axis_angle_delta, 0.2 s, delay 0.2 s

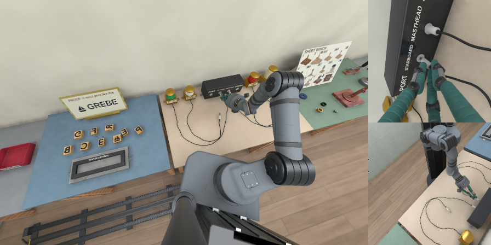R 660 44 59, 69 38 -62, 14 -91 -40, 14. Base. Camera 2 184 799, 45 11 -89, 24 -97 0

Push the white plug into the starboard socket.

position: 0.1 0.0 0.0; rotation: -0.20 0.95 0.23 0.1; gripper: 0.0
base: 0.0 0.0 0.0
